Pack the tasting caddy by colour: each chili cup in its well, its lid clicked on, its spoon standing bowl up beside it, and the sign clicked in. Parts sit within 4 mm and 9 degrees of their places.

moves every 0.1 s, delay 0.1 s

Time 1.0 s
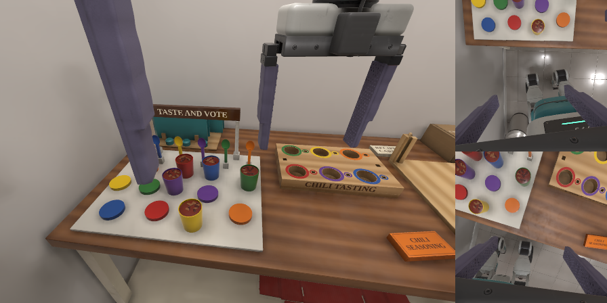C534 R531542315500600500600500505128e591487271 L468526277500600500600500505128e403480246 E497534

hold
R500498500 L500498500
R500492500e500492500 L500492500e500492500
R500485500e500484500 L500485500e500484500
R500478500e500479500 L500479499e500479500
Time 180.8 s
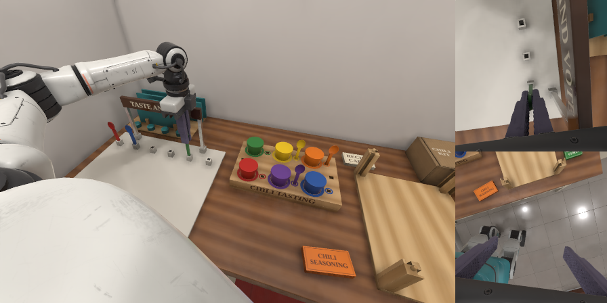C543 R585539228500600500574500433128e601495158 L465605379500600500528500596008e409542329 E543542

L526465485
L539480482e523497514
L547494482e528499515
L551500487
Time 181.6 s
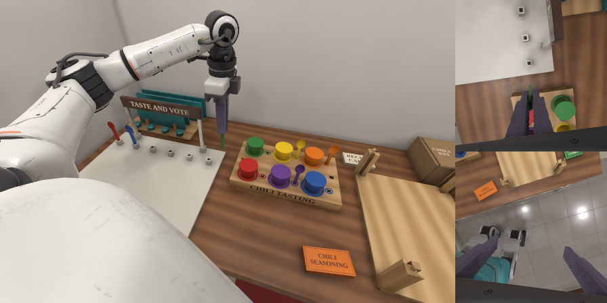C543 R585538228500600500574500433128e601495158 L499591370499600500528500596008e434542340 E543542

L553500506
L552500513
L549503519
L540516520
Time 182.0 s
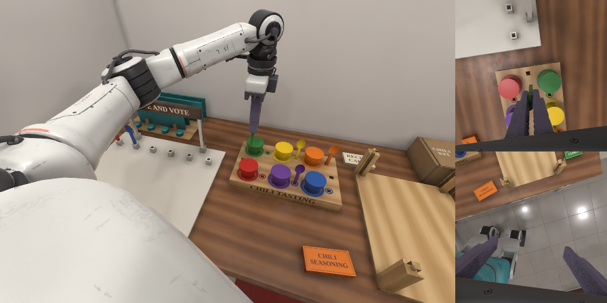C543 R585538228500600500574500433128e601495158 L523591373499600499528501596008e457541342 E543542

L530528518
L516531512
L505525506
L500514503
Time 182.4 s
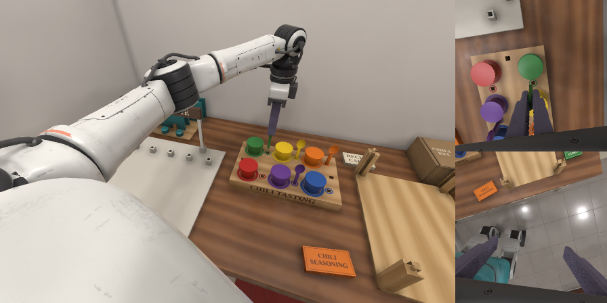C543 R585538228500600500574500433128e601495158 L536600379499600499528501596008e475542339 E543542

hold
hold
hold
L499502501
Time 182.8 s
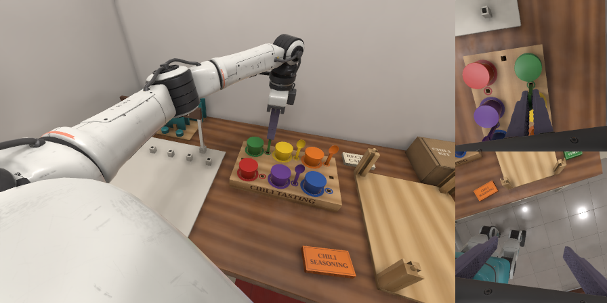C543 R585538228500600500574500433128e601495158 L537604380500600500528500596008e474544339 E543542

L500505501
L500507501
L500508500
L500511500
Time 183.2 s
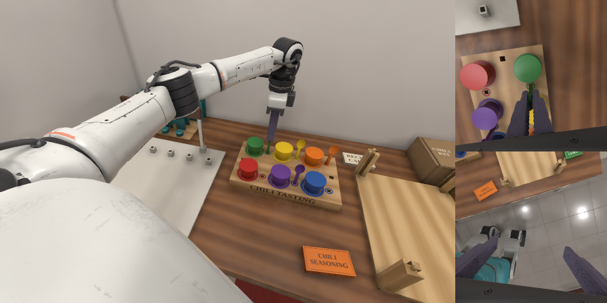C543 R585538228500600500574500433128e601495158 L537606380500600500528500596008e474545339 E543542

L500514500
L500514500
L500511500
L500506500
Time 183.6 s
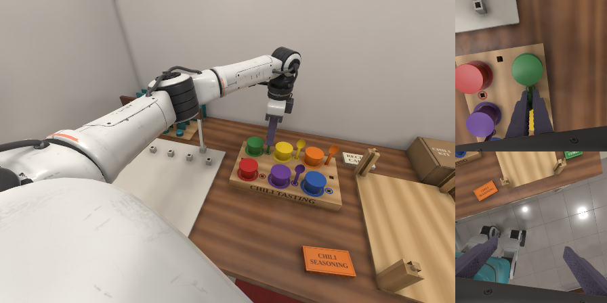C543 R585538228500600500574500433128e601495158 L537611380500600500528500596008e474547339 E543542

L500502500
hold
hold
L500502500500500500516
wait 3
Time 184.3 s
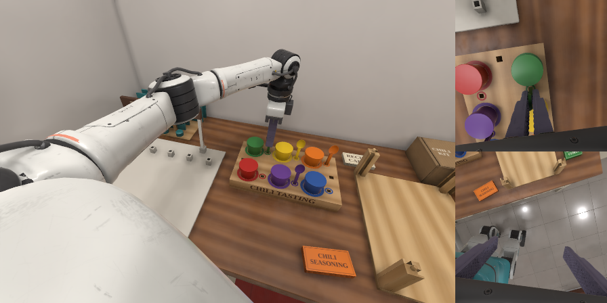C543 R585538228500600500574500433128e601495158 L537612380500600500528500596016e474548339 E543542

hold
hold
hold
hold
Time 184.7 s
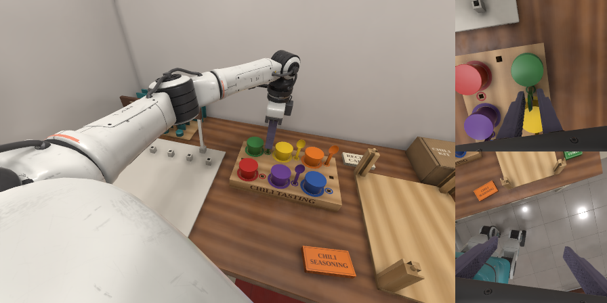C543 R585538228500600500574500433128e601495158 L537613380500600500528500596024e474548339 E543542

L500489500
L499477500
L496465498
L490459494
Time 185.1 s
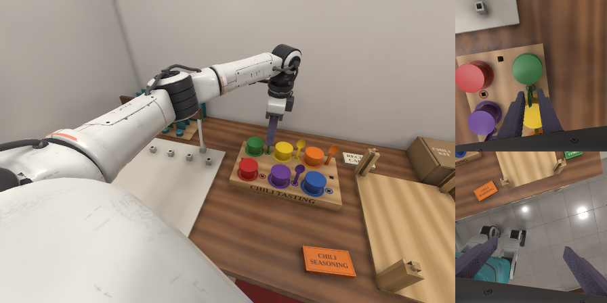C543 R585538228500600500574500433128e601495158 L536608380500600500528500596024e474546339 E543542

L475469484
L460484475
L452495473
L450500475
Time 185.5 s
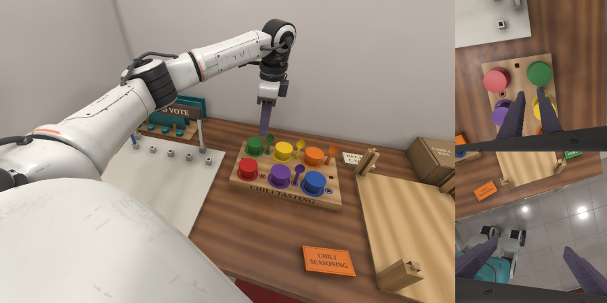C543 R585538228500600500574500433128e601495158 L526595374500600501528499596024e459542342 E543542

L448501480
L446501486
L445501491
L445501495
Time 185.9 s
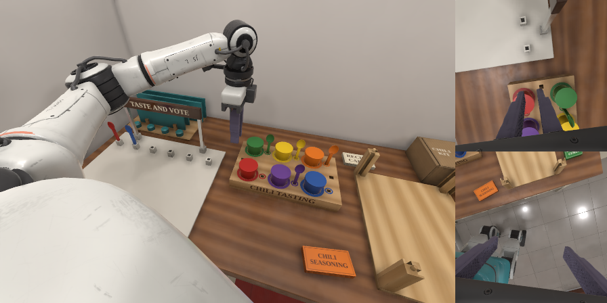C543 R585538228500600500574500433128e601495158 L504594365500600501528499596024e434544340 E543542

L444501499
L445500502
L445500505
L445501506
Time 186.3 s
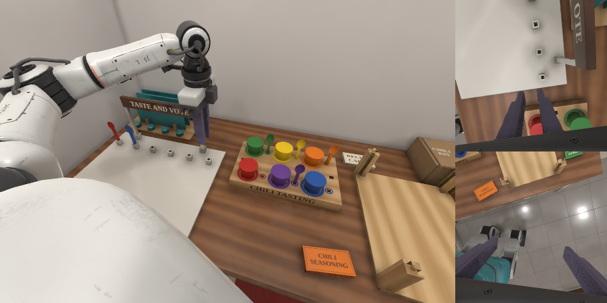C543 R585538228500600500574500433128e601495158 L479594365500600501528499596024e413541331 E543542

L446501507
L446500509
L446499512
L447500515
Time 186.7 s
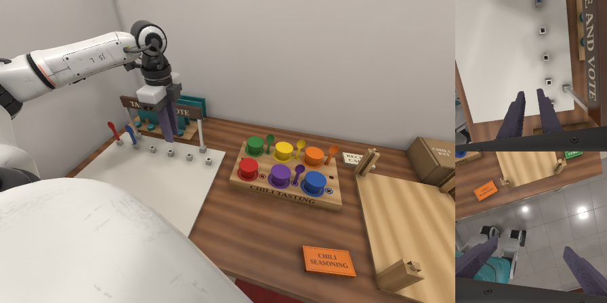C543 R585538228500600500574500433128e601495158 L455594368500600500528500596024e398537320 E543542

L449500519
L451500523
L453500528
L456500533
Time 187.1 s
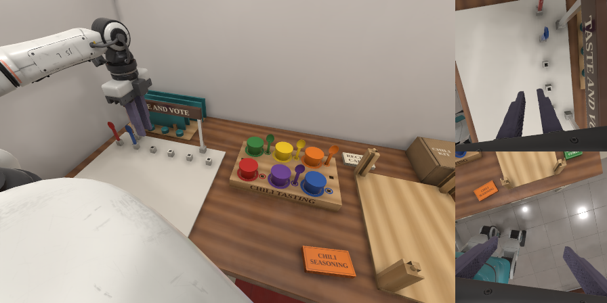C543 R585538228500600500574500433128e601495158 L433594376500600500528500596024e392534313 E543542

L460501537
L465503536
L475507527
L485509516
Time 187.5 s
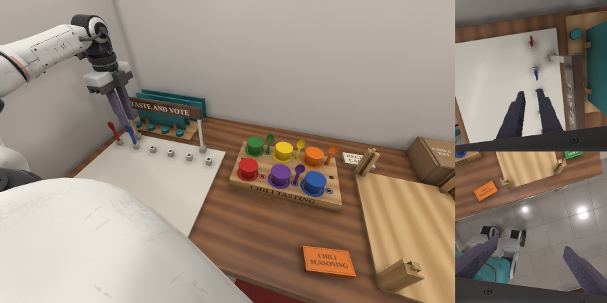C543 R585538228500600500574500433128e601495158 L414595391501600500528500596024e397536318 E543542

L493506508
L499502503
hold
hold
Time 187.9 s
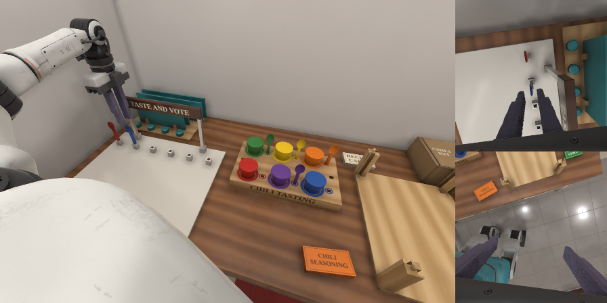C543 R585538228500600500574500433128e601495158 L410597395500600500528500596024e399538321 E543542

hold
hold
L500508500
L500516500
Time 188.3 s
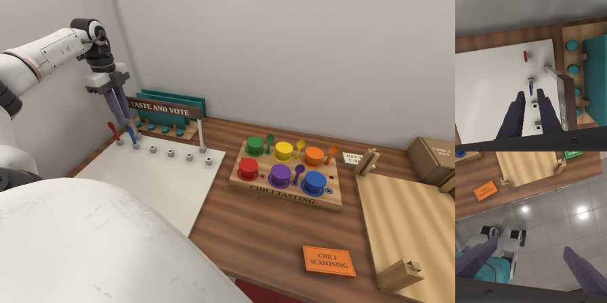C543 R585538228500600500574500433128e601495158 L410598395500600500528500596024e399538321 E543542

L501523500
L501527500
L500525500
L500520500
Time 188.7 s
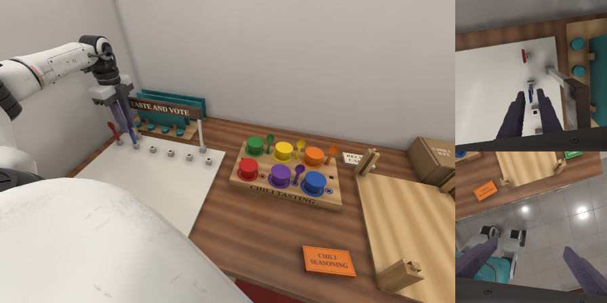C543 R585538228500600500574500433128e601495158 L410609395500600500528500596024e399539321 E543542

L500514500
L500508500
hold
hold
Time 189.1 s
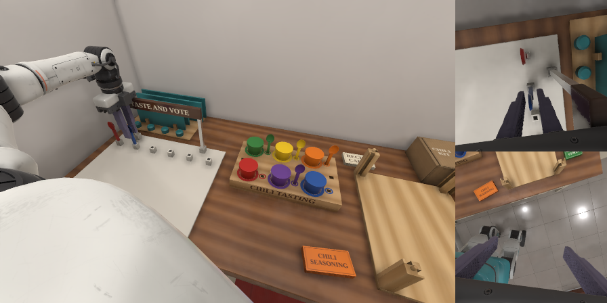C543 R585538228500600500574500433128e601495158 L410613395500600500528500596024e399539321 E543542

L500500500500500500484
hold
hold
hold
hold
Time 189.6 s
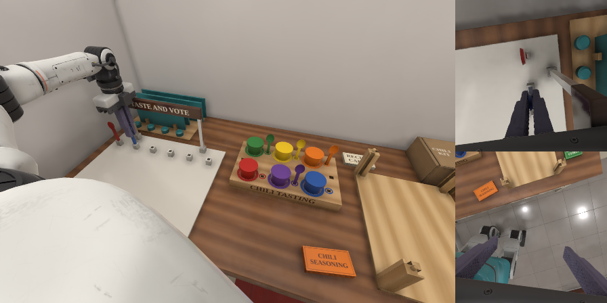C543 R585538228500600500574500433128e601495158 L410613395500600500528500596008e399539321 E543542

hold
L500500500500500500497
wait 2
L500491500
L500479500
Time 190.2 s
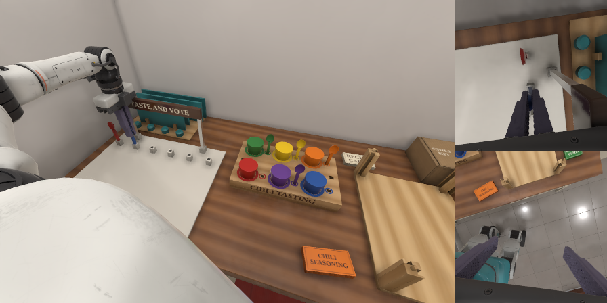C543 R585538228500600500574500433128e601495158 L410613395500600500528500596008e399539321 E543542

L501465499
L503456496
L510454488
L518458479
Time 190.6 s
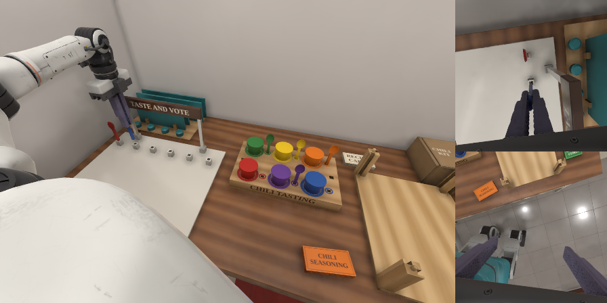C543 R585538228500600500574500433128e601495158 L411599395500600500528500596008e399538320 E543542

L526470470
L533484463e485496484
L537494460e487499486
L540499461
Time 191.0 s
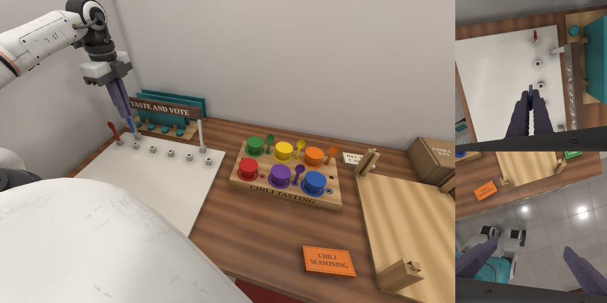C543 R585538228500600500574500432128e601495158 L422586382499600501528499596008e393534314 E543542

L544501463
L546502466
L548501469
L549501471
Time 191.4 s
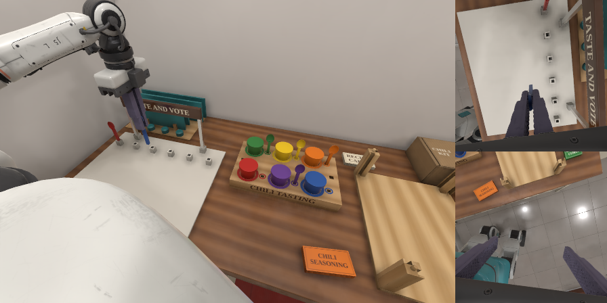C543 R585538228500600500574500433128e601495158 L440585367499600501528499596008e391534312 E543542

L550501474
L551501476
L552501477
L552500478e532507528
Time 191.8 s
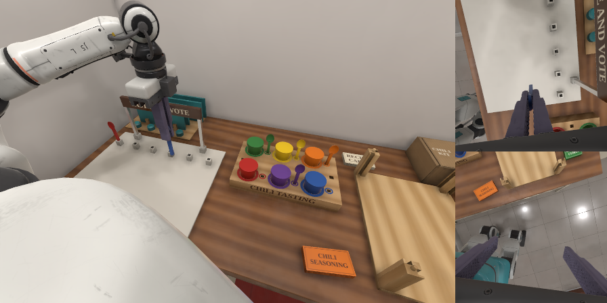C543 R585538228500600500574500433128e601495158 L465586354499600501528499596008e402538323 E543542

L552500480e536506528
L552501481e542505527
L552500482
L553500483
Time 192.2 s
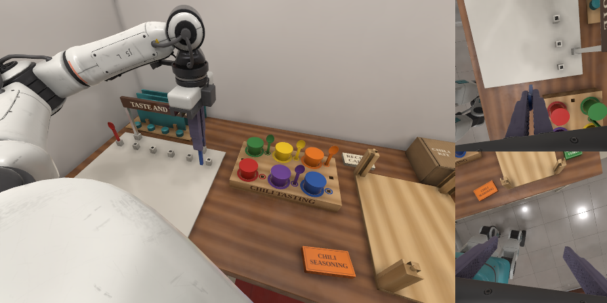C543 R585539228500600500574500432128e601495158 L488586345499600500528500596008e420540335 E543542

L553500484e548499518
L553500485e548492514
Re499499500 L554500486e549487510
L554500488e550488506
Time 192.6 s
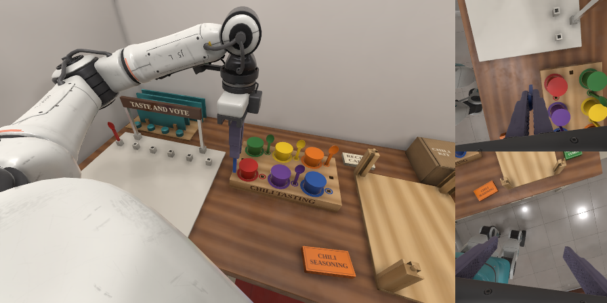C543 R585539228500600500574500433128e601495158 L508586339499600500528500596008e437540341 E543542

L554500490
L555500492
L555500495
L555500499
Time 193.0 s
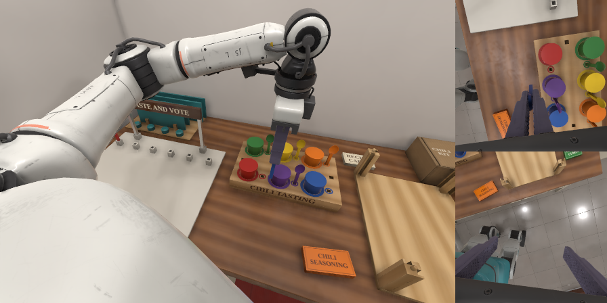C543 R585538228500600500574500433128e601495158 L535586334499600500528500596008e466536341 E543542

L555500502
L555501506
L554506509
L551513510
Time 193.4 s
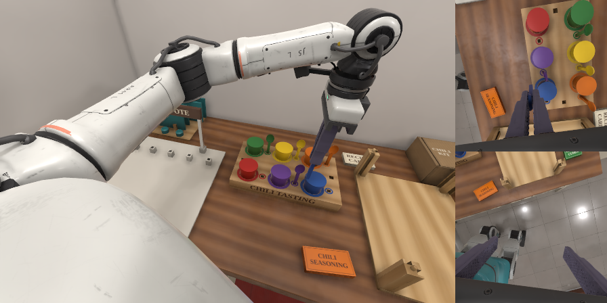C543 R585538228500600500574500433128e601494158 L557586334499600500528501596008e484534336 E543542

L542527509
L530538508
L516537505
L505528503
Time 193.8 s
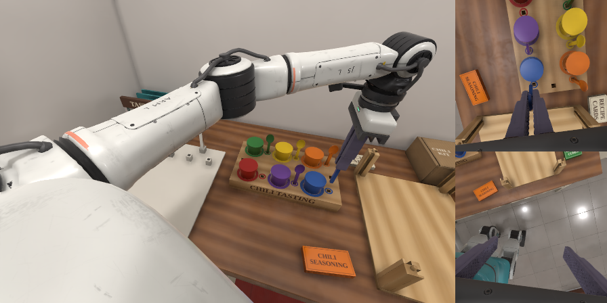C543 R585539228500600500574500433128e601495158 L575596338499600500528501596008e502537325 E543542

L500516502
hold
hold
hold
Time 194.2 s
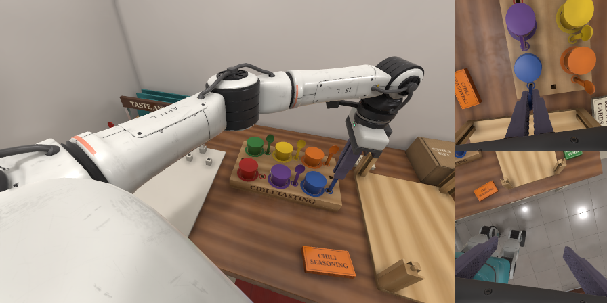C543 R585538228500600500574500433128e601495158 L576604338500600500528500596008e503540324 E543542

L500501501
L500503500
L500506500
L500508500
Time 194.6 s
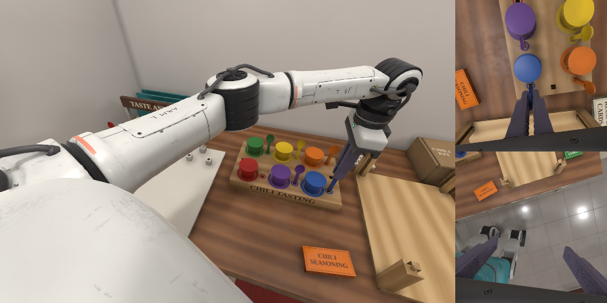C543 R585539228500600500574500433128e601495158 L576605338500600500528500596008e503541324 E543542

L500511500
L500514500
L500514500
L500511500
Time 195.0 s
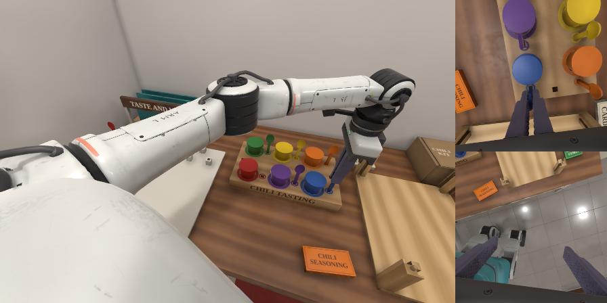C543 R585539228500600500574500433128e601495158 L576610338500600500528500596008e503543324 E543542

L500506500
hold
hold
L500502500500500500516
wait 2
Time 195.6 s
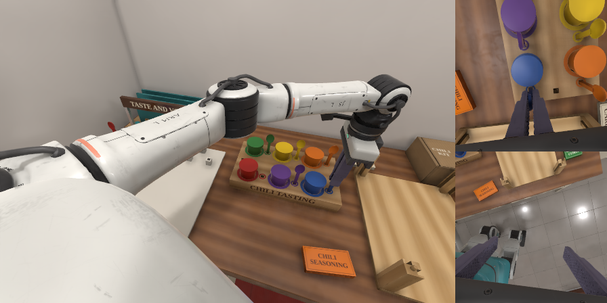C543 R585539228500600500574500433128e601495158 L576612339500600500528500596008e503544324 E543542

hold
hold
L500499500
hold
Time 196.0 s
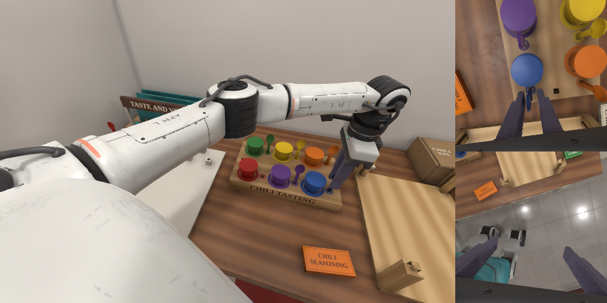C543 R585538228500600500574500433128e601495158 L576613338500600500528500596024e503545324 E543542

hold
hold
L500490500
L499478500
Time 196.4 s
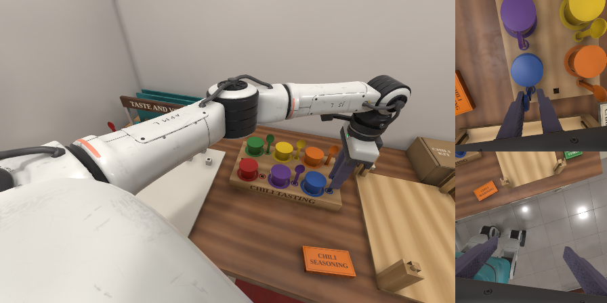C543 R585538228500600500574500433128e601495158 L576612338500600500528500596024e503545324 E543542

L496466501
L489460504
L473470510
L458485514
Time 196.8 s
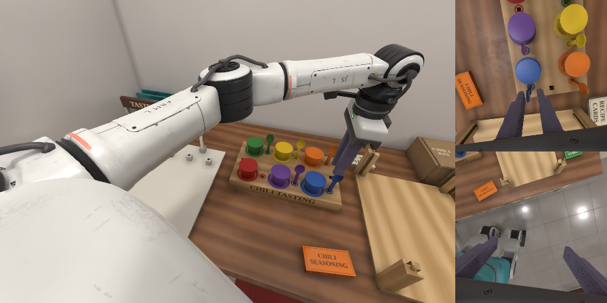C543 R585539228500600500574500433128e601495158 L573597340500600501528499596024e500538326 E543542

L450494517
L448497517
L448499517
L449500517
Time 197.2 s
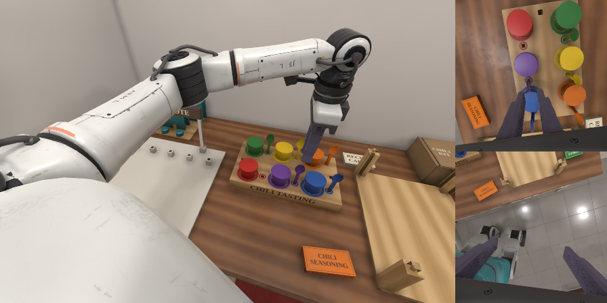C543 R585538228500600500574500433128e601495158 L551594347501600501528499596024e479538338 E543542

L449501517
L449501517
L449500517
L449500517
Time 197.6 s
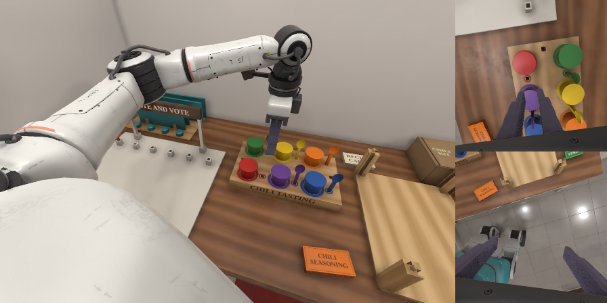C543 R585539228500600500574500433128e601495158 L529594355501600501528499596024e457539342 E543542

L450501517
L450500517
L449500517
L449500517
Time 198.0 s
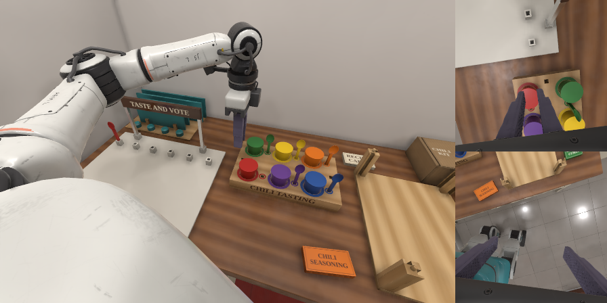C543 R585539228500600500574500433128e601495158 L506594362500600501528499596024e437539341 E543542

L450500517
L450500517
L450500517
L449500518
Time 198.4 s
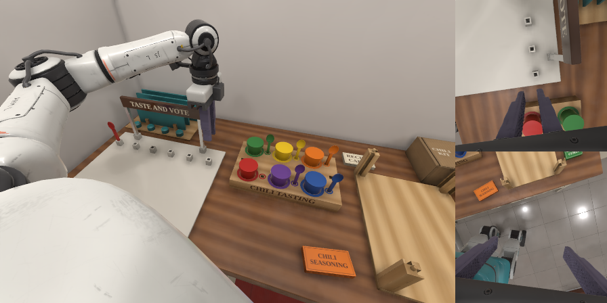C543 R585539228500600500574500433128e601495158 L481594370500600500528500596024e416539333 E543542

L449500518
L450500517
L450500517
L449500517
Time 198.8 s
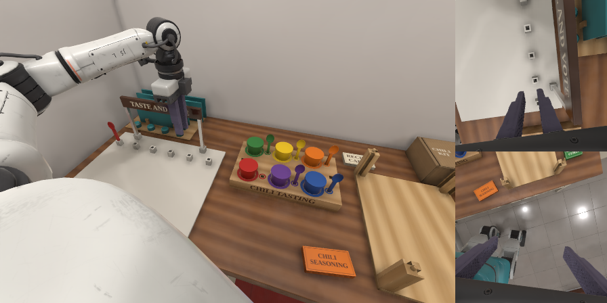C543 R585539228500600500574500433128e601495158 L458594378500600500528500596024e405538326 E543542

L449500517
L450500518
L450500518
L450500517
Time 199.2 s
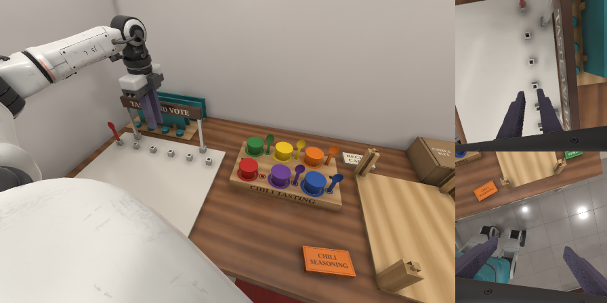C543 R585538228500600500574500433128e601495158 L439594385500600500528500596024e400538322 E543542

L449500517
L450500517
L450501518
L450501518
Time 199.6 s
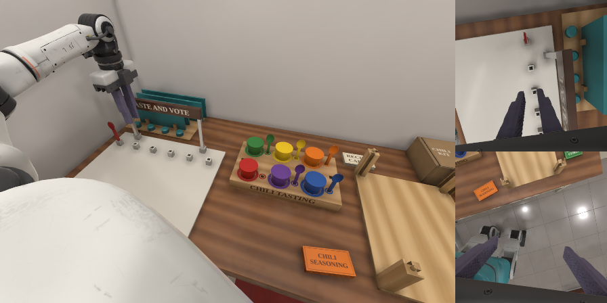C543 R585538228500600500574500433128e601495158 L414595393500600500528500596024e399537320 E543542

L451501518
L454502517
L466506512
L480508507
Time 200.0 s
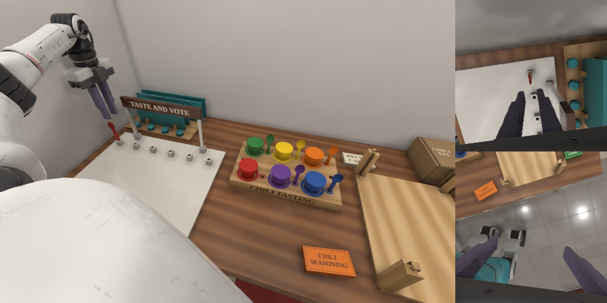C543 R585538228500600500574500433128e601495158 L396596399501600500528500596024e403538325 E543542

L491505504
L498502502
hold
hold
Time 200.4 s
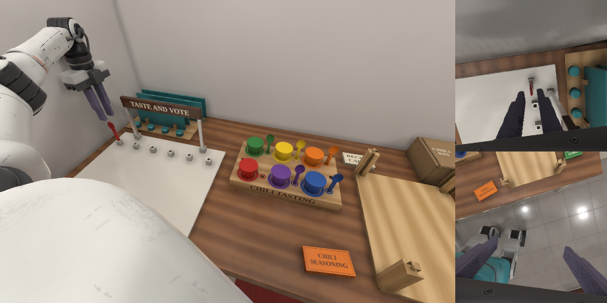C543 R585538228500600500574500433128e601495158 L392598400500600500528500596024e406538327 E543542

hold
hold
hold
L501500501
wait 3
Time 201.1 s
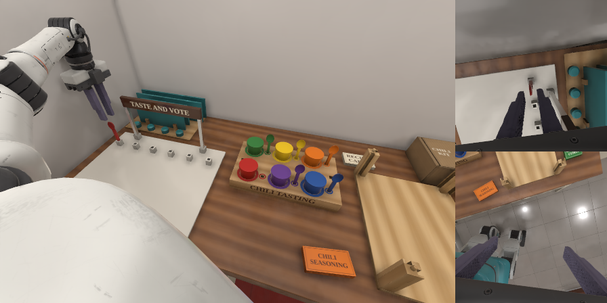C543 R585538228500600500574500433128e601495158 L392598401500600500528500596024e406538327 E543542

L500507500
L500516500
L499523500
L500527500
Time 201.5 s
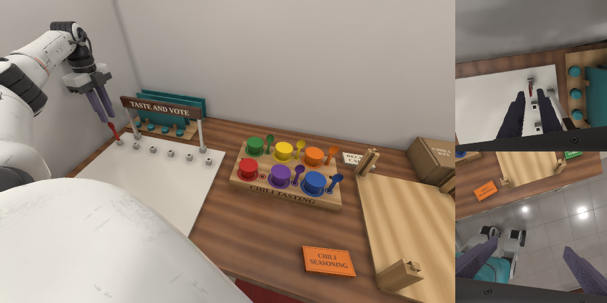C543 R585539228500600500574500433128e601495158 L392601401500600500528500596024e406539327 E543542

L500525500
L500520500
L500513500
L500507500
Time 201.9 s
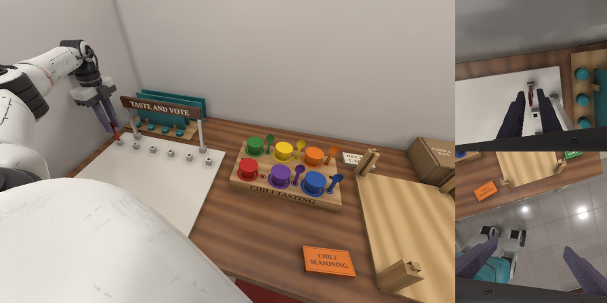C543 R585538228500600500574500433128e601495158 L392612401500600500528500596024e406542327 E543542

L500503500
hold
hold
L500500500500500500484
hold
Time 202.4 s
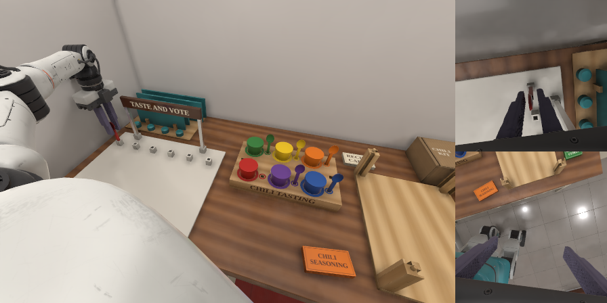C543 R585538228500600500574500433128e601495158 L392614401500600500528500596024e406542327 E543542

hold
hold
hold
hold
L500491500500500500497
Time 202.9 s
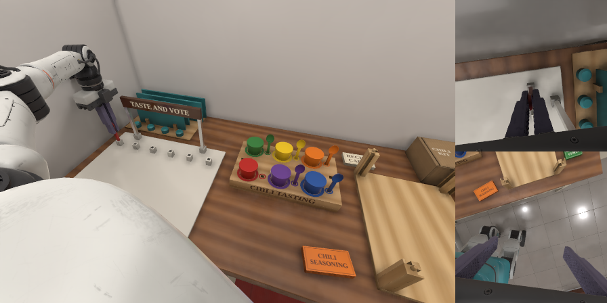C543 R585538228500600500574500433128e601495158 L392614401500600500528500596008e406542327 E543542

L500479500
L501465499
L504456497
L511454491
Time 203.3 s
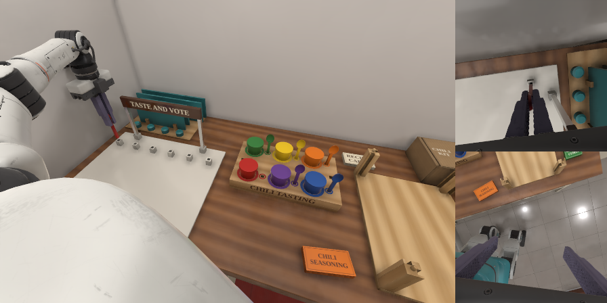C543 R585538228500600500574500433128e601495158 L393602400500600500528500596008e405540326 E543542

L520457485
L530469477
L540484471
L545495468
